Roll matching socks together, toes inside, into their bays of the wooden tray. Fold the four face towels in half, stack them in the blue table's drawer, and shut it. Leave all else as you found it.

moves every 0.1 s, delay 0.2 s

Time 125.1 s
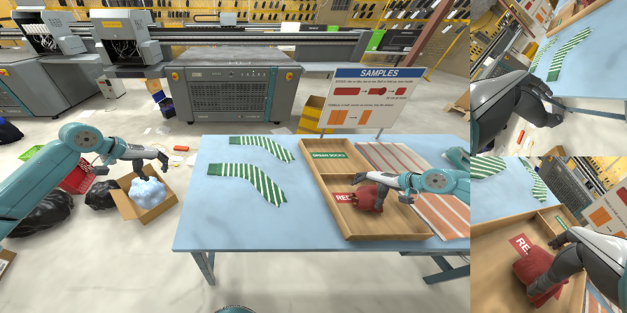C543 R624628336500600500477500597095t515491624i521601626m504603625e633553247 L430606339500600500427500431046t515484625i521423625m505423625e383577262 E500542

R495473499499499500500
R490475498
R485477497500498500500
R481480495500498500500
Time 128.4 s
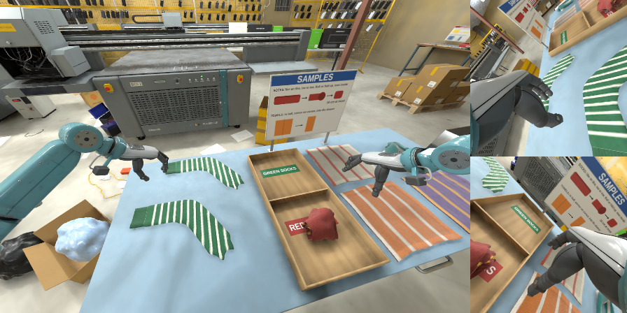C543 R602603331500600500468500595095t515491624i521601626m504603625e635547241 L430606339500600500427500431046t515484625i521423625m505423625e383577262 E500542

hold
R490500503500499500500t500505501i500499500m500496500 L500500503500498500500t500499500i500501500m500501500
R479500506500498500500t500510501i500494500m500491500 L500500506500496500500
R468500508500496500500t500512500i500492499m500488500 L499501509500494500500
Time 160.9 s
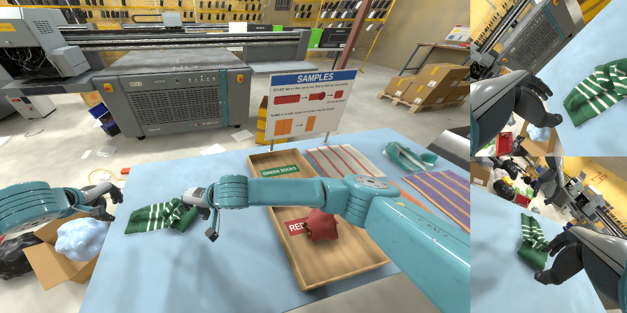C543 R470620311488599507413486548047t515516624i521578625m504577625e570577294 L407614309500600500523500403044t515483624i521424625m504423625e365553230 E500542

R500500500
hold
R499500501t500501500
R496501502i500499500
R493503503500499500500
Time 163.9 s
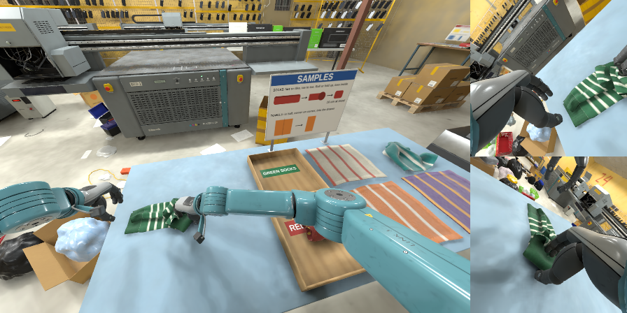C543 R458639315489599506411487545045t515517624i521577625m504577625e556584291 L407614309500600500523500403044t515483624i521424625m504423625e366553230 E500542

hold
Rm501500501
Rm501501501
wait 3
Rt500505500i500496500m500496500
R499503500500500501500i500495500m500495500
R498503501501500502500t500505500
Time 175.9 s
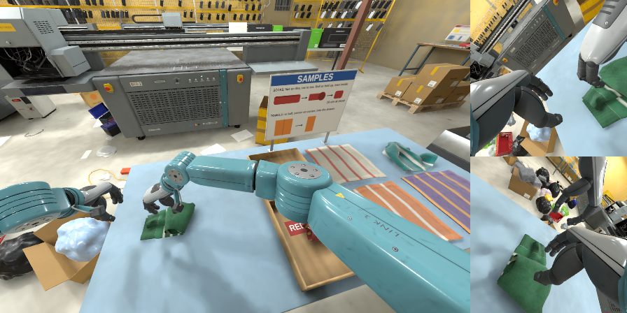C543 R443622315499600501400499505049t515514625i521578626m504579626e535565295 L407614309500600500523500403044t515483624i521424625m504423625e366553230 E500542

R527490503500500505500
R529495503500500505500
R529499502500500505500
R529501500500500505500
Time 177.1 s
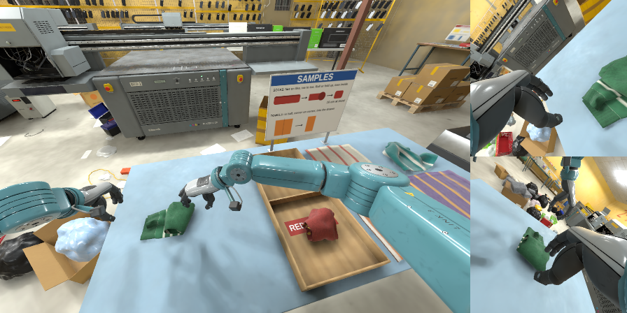C543 R469618316483598501402483506049t515515625i521578626m504579626e570570297 L407614309500600500523500403044t515483624i521424625m504423625e366553230 E500542

hold
R495500500
R490501501500501500500
R486503501500502501500
R484505501
R483507501500501501500
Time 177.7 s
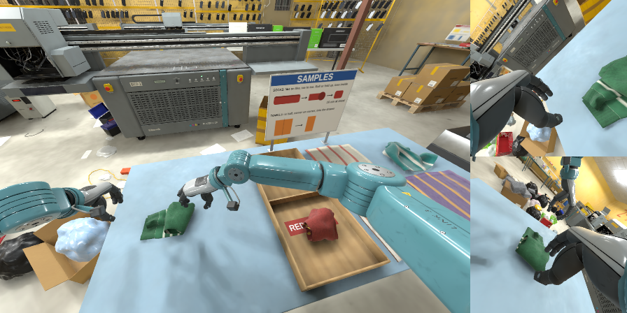C543 R467618316483598501402483507049t515515625i521578626m504579626e568570297 L407614309500600500523500403044t515483624i521424625m504423625e366553230 E500542

R483509501500502501500
R485512499
R488515498
R491517498
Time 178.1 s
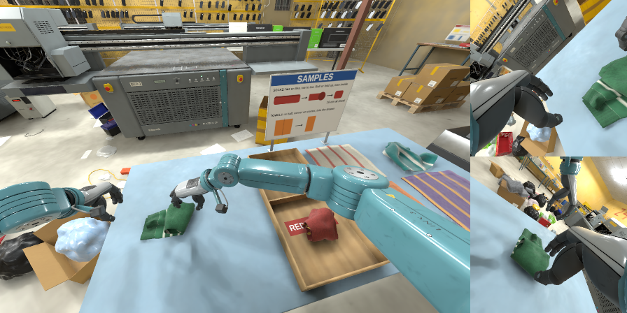C543 R460621317481598502402481509049t515515625i521578626m504579626e562572297 L407614309500600500523500403044t515483624i521424625m504423625e366553230 E500542

R494518498
R495519498
R497518499e494506497
R498518500
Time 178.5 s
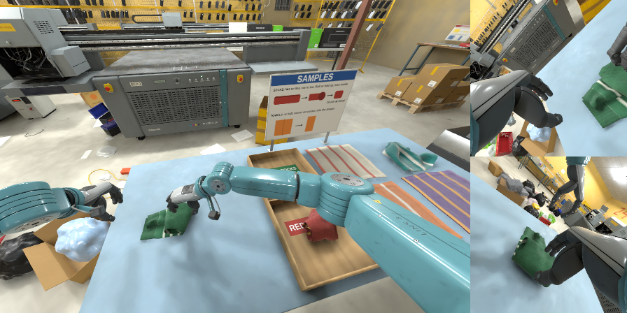C543 R456629316481598502402481510049t515515625i521578626m504579626e557576295 L407614309500600500523500403044t515483624i521424625m504423625e366553230 E500542

R499516500
R499512500
R500508500
R500505500i500501500
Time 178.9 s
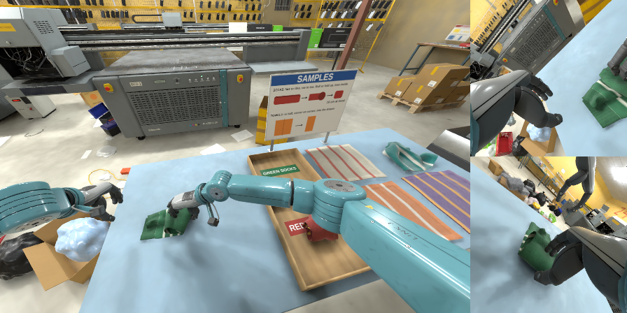C543 R455636316481598502402481510048t515515625i521578626m504578625e555579293 L407614309500600500523500403044t515483624i521424625m504423625e366553230 E500542

hold
Rm500501500
hold
hold
hold
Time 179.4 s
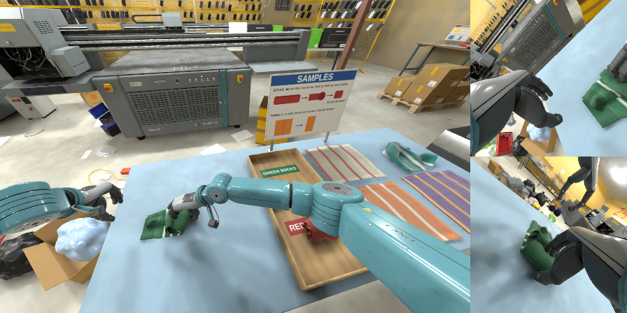C543 R454638316480598502402480510049t515515625i521579625m504579625e554580293 L407614309500600500523500403044t515483624i521424625m504423625e365553230 E500542

hold
R501503500
hold
R500502500i501500500
R500502500
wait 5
Rt500501500
R500503500500500501500t500505500i500495500m500495500
R499503500500500504500
R499503500501500504500t500505500i500495500m500495500
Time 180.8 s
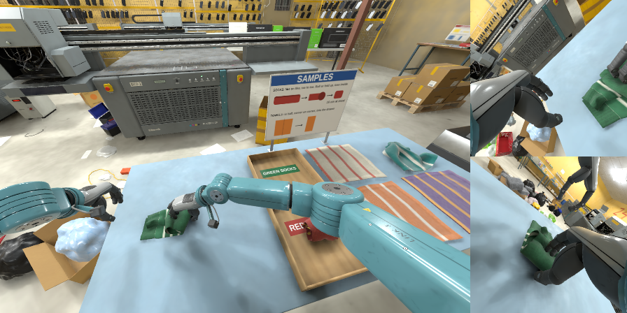C543 R454638316480598502402480510049t515515625i521579625m504579625e554580293 L407614309500600500523500403044t515483624i521424625m504423625e365553230 E500542

R498503500501500504500t500505500i500495500m500495500
R498503500500500504500i500495500m500495500
R498503500500500504500t500505500i500495500m500495500
R498503500500500504500t500505500i500495500m500495500
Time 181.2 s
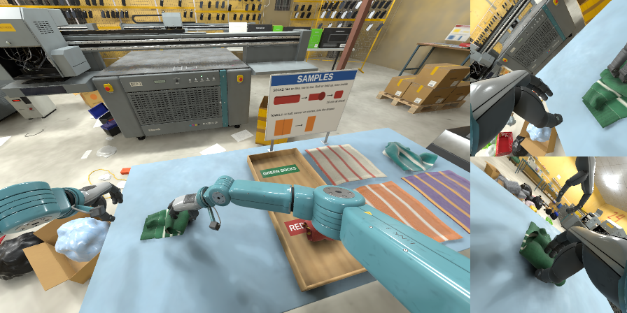C543 R453638316473596503404473510037t515521625i521573625m504573625e556583291 L407614309500600500523500403044t515483624i521424625m504423625e366553230 E500542

R498502500500500504500t500505500i500495500m500496500
R498503500501500505500t500505500i500495500m500496500
R499503500501500507500t500506499i500495500m500495500
R499503500501500509500t500506499i500495500
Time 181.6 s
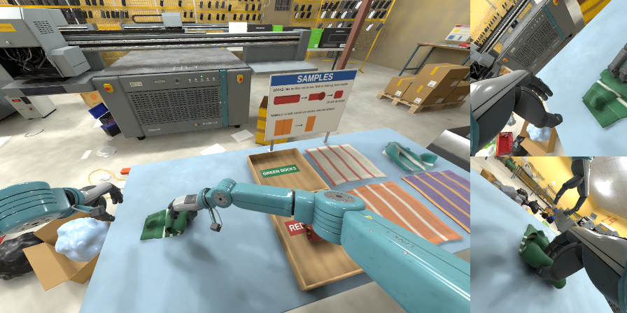C543 R452638316467594503406467510028t515525625i521568625m504568625e556585290 L407614309500600500523500403044t515483624i521424625m504423625e365553230 E500542

R498503500501500510500t500505500i500495500m500495500
R498502500501500508500i500494500m500495500
R498502500501500505500t500504500i500494500m500495500
R498502500500500503500t501506500i500493500m500494500
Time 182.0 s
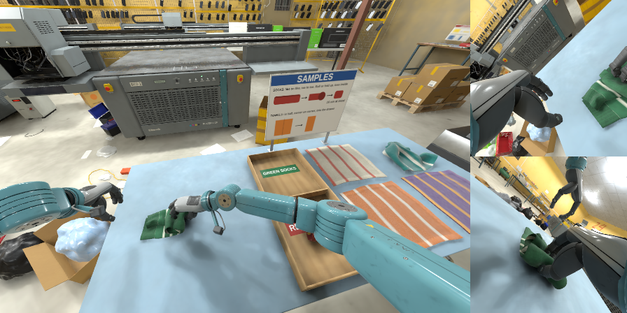C543 R451638316454589505412454509019t515530625i521564626m504564626e558592285 L407614309500600500523500403044t515483624i521424625m504423625e365553230 E500542

Rt501502499i500491499m500494499
Ri500496499m500493499
Rm500492499
R500503500
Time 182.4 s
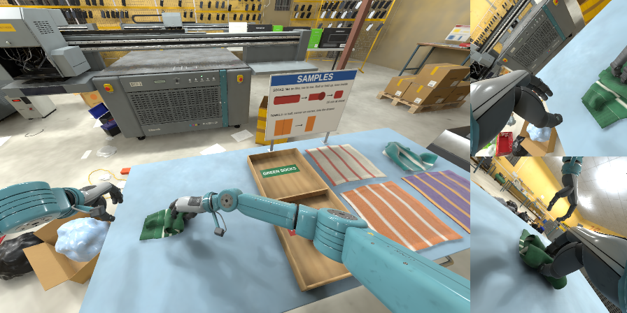C543 R450638316451587505414450509016t515530625i522561627m504561627e558593284 L407614309500600500523500403044t515483624i521424625m504423625e365553230 E500542

Rt501510498i499490497m500496497
R500504500t502524492i498481493m501492494
Rt504535485i498474488m501488492
Rt505536484i498474488m501487494
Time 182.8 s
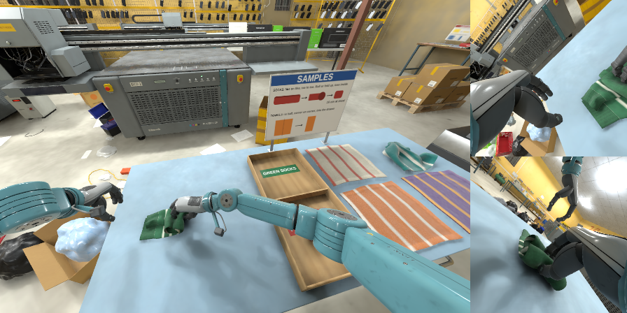C543 R450638316451587505414450509013t515531624i521558626m504558626e557593284 L407614309500600500523500403044t515483624i521424625m504423625e366553230 E500542

Rt505533485
Rm500487494
Ri497473487m500486493
Rt504532485m500485493
hold
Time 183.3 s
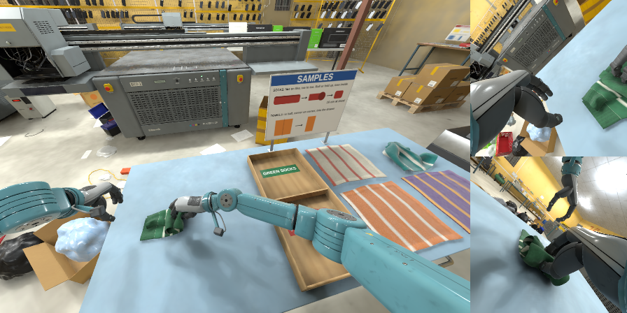C543 R450638316450587505414450509008t515535623i523558626m504559626e557593284 L407614309500600500523500403044t515483624i521424625m504423625e366553230 E500542

Ri498472487
R502504500
R505504501m502485493
R509504502
R513504502i498471487
R517504503500499499500
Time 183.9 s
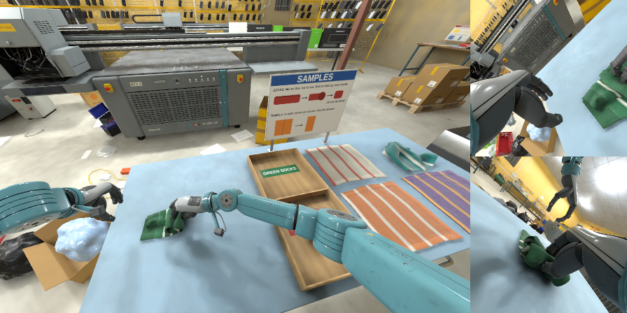C543 R451638316450587505414450509008t514535623i521558626m504558626e559594284 L407614309500600500523500403044t515483624i521424625m504423625e366553230 E500542

R519504504t505533484
R519504503i498471486m501484493
R519504503500499498500
R519504503
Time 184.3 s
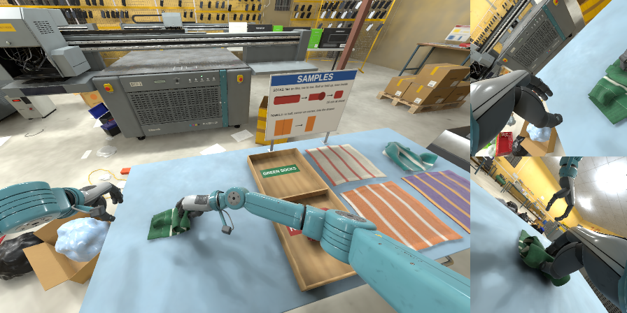C543 R457637318450587505414450508008t514535623i521558627m504558626e564594283 L407614309500600500523500403044t515483624i521424625m504423625e366553230 E500542

R518503503499498498500t505534484i498471486
R518502503499497498500m499484492
R516500503500496497500
R513497501500494495500
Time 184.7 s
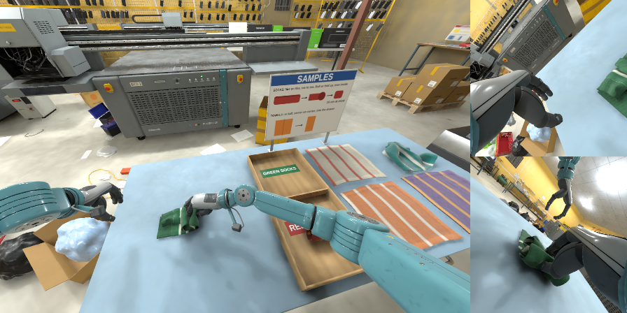C543 R463637319451587504413451507007t515535624i521557627m506558627e568594283 L407614309500600500523500403044t515483624i521424625m504423625e366553230 E500542

R508491500500494493500
R503486499500495491500e500477518
R499483499500495490500e496473520
R497483499500495489500t505535483i498472486
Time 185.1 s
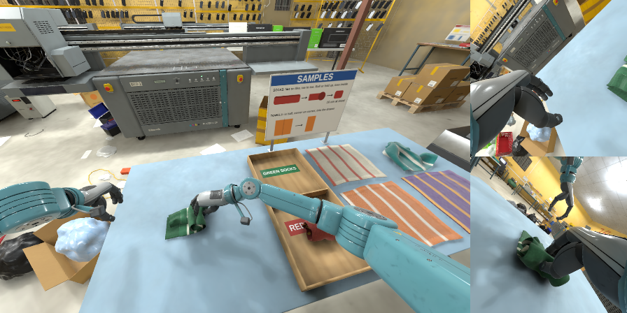C543 R469634319458591500409458500007t515535624i521556627m504557626e571588287 L407614309500600500523500403044t515483624i521424625m504423625e366553230 E500542

R493485498500496489500
R489487497500497489500
R487490496500498490500i498472486
R485491496501498491500
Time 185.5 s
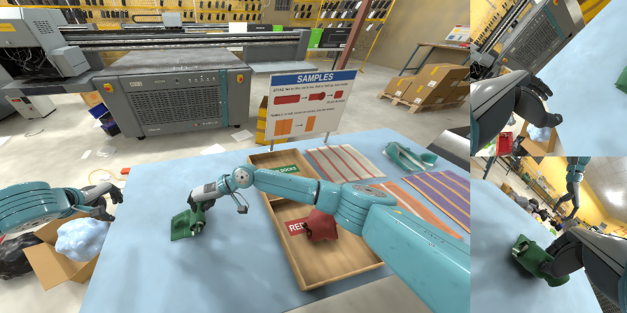C543 R467628318473596498404473494007t515534624i521556626m504556626e566578294 L407614309500600500523500403044t515483624i521424625m504423625e366553230 E500542

R484493496501498492500
R485495495500499493500m501485492
R488497497500500495500
R492498498501500497500
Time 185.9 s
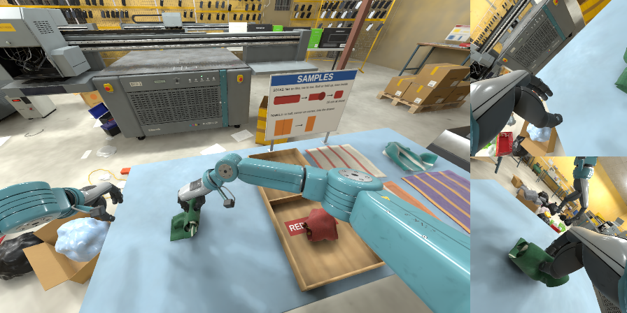C543 R462625317485599499402485491007t515534624i521556626m504556626e559573297 L407614309500600500523500403044t515483624i521424625m504423625e366553230 E500542

R496500499
Rt505536483
hold
hold
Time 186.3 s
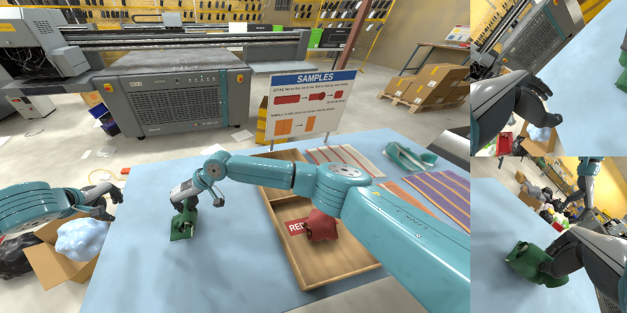C543 R458624316490600499401490491007t515534624i521555626m503556626e554570297 L407614309500600500523500403044t515483624i521424625m504423625e366553230 E500542

Rm502485493
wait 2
Rt505537482i497472486
R498500499500499499500
R495500498500499497500
R492500497500500496500t504538482
R488501497500500495500
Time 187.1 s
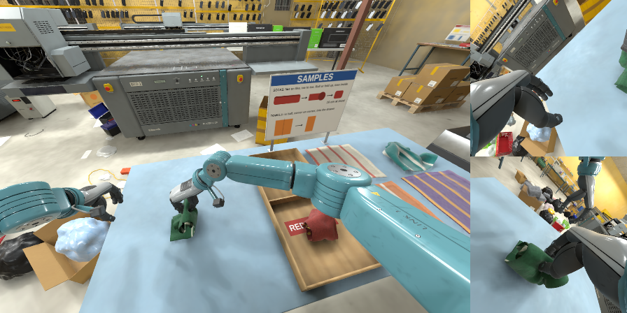C543 R458624315491600499401490490007t515533624i522555626m503555626e553570297 L407614309500600500523500403044t515483624i521424625m504423625e366553230 E500542

R487502496500499494500m502485492
R486503496501499493500
R487504496501499493500
R487506495501499494500
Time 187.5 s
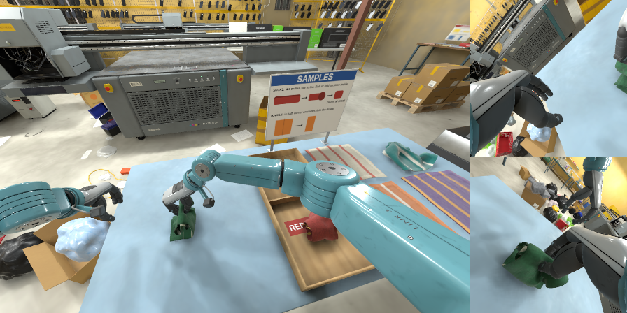C543 R453625314499600499401499489007t516533625i522554626m505555626e543568296 L407614309500600500523500403044t515483624i521424625m504423625e366553230 E500542

R489507495501499495500
R491509496501500495500
R493511497500500496500
R495511498500500497500
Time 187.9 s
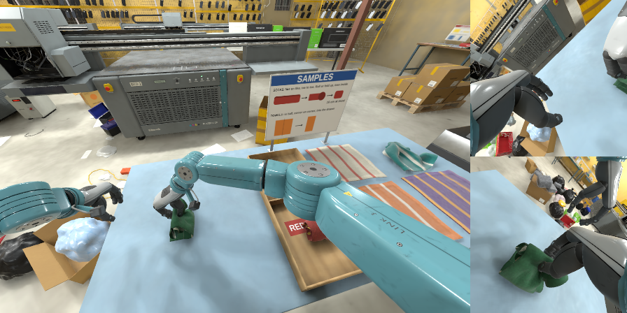C543 R449627312507600501401507488007t516532625i522554626m507555626e536567294 L407614309500600500523500403044t515483624i521424625m504423625e366553230 E500542

R497510498
R498507499501500499500
R499504500
R499502500
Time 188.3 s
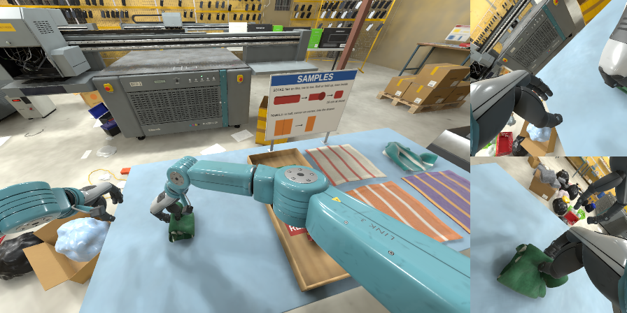C543 R447632311512599501401512488007t516532625i522554626m507555626e531568292 L407614309500600500523500403044t515483624i521424625m504423625e366553230 E500542

hold
hold
hold
hold
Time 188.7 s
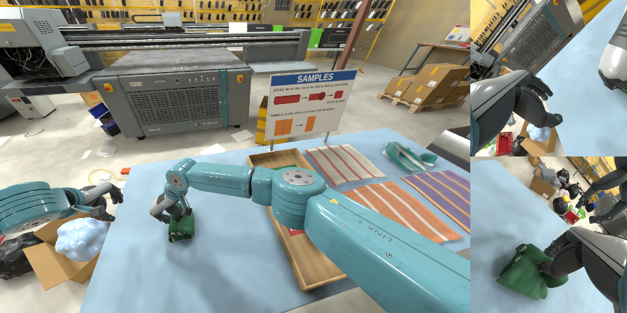C543 R447633311512599501401512489007t516532625i522554626m507555626e530568291 L407614309500600500523500403044t515483624i521424625m504423625e366553230 E500542

hold
R499501500t503535484i497477488m498487493
R498501500t501520493i498491495m498496496
R498500499t500501499i499510500m498508499
R498500499t499494500i500515500m498512499
R497500500t499492500i500512499m498512500
R497500500t499492500i500508498m498509499
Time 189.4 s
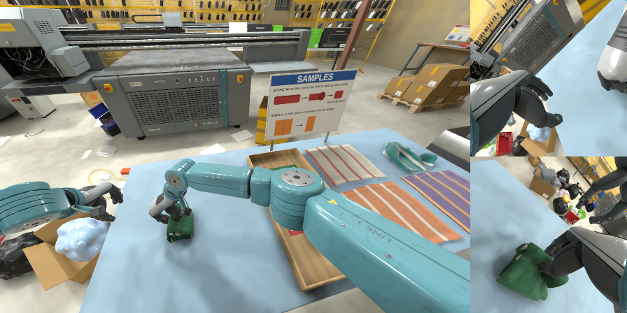C543 R446633311512599501401512489012t516533624i521560626m506560626e529568291 L407614309500600500523500403044t515483624i521424625m504423625e366553230 E500542

R497500500t500495500i500502499m499503500
Ri500499500m500499500
R498500500t500502500i500501501m500500501
R497500500t501510498i500498499m500499499
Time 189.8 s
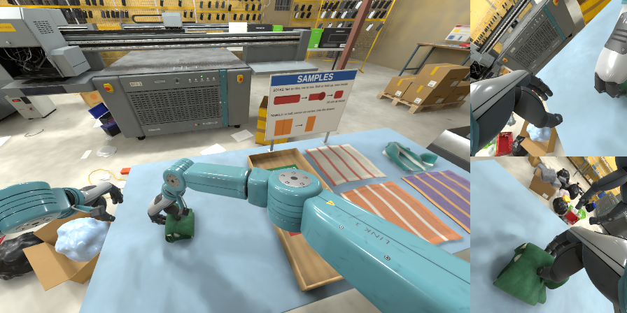C543 R445633311512599501401512488030t515524624i521569625m504570625e527568290 L407614309500600500523500403044t515483624i521424625m504423625e366553230 E500542

Rt501517496i500494498m500497498
Rt501518495i499491497m500496498
Rt501512497i500494499
Rt501506499
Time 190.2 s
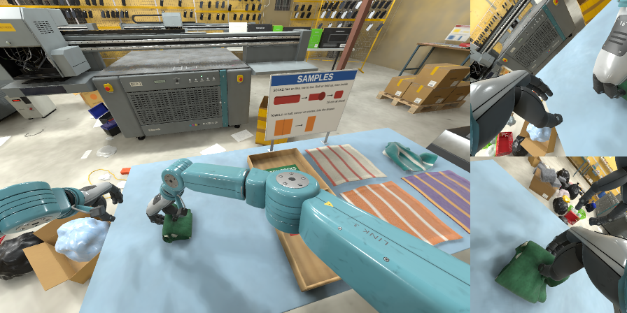C543 R444633311512599501401512488017t516534622i521566624m504567624e526568290 L407614309500600500523500403044t515483624i521424625m504423625e366553230 E500542

Rt501503500i500498500m500499500
Rt500501500i500499500
Rt500499501i500500501m500500501
R500499500t499488503i500509503m500509503
R500497500t499469504i500524503m500524503
R501494500t500455500i500536499m500531502
R501492501499500501500t500463498i500529498m500531499e504494504
